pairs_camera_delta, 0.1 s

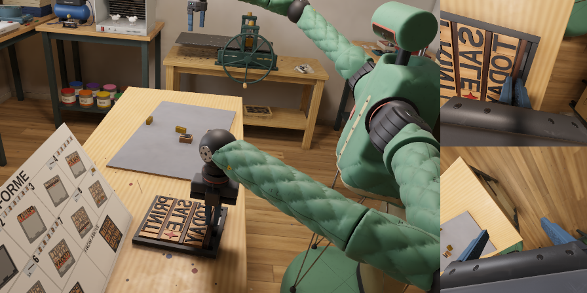R -113 -571 1754, -8 87 48, 39 -42 82, 110. L -20 185 933, -8 87 48, 98 15 -11, 9. Base. Camera 652, 8 -87 -48

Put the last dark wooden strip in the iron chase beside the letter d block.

R: position x=+0 y=+0 z=+0 | L: position x=-4 y=-1 z=+0 rotation rx=+0.1 ry=+0.0 rz=+0.0 grip=-3 | base forward=+0 left=+0 turn_left=+0.0
